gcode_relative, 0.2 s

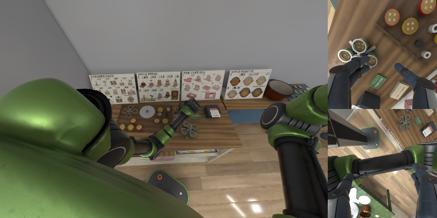R 274 -203 1500, 0 0 -100, 100 0 0, 126, tips 0 -75 146, 12 74 147, -12 74 147. L 573 178 942, 0 0 -100, 44 90 0, 54, tips 0 36 146, 12 -36 147, -12 -35 147. Base. Head 33 54. Camera 96 40 1706, 49 32 -81, 54 -84 0

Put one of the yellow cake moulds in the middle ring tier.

T2 G91 G1 X5.6 Y46.6 Z-15.4 A-0.2 B0.1 C3.1 S56.0
T2 M100 (thumb) 0.0 1.3 0.0
